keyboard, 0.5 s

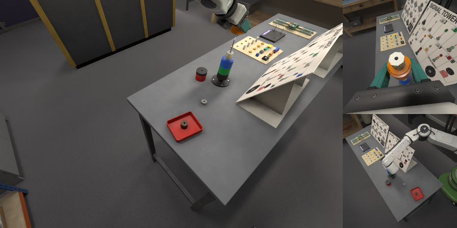R 258 267 611, 65 60 46, 58 0 -82, 55. Base. Head -36 54. Camera 546, 0 81 59, 100 0 0

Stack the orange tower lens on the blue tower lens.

> f48 x8
